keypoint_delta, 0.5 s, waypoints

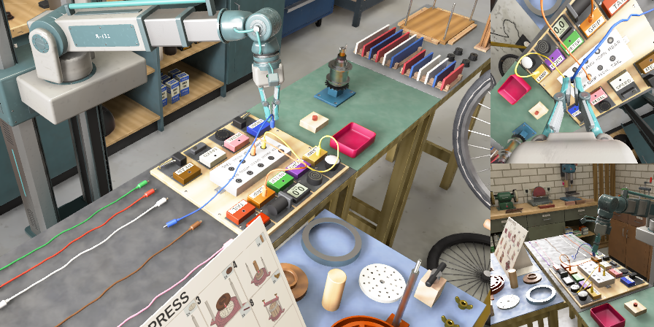R 103 775 1151, 15 96 -22, -98 11 -17, 5. Camera 960, 3 63 77, 100 -5 0

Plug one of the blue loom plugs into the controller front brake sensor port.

R506598536492485450503479446
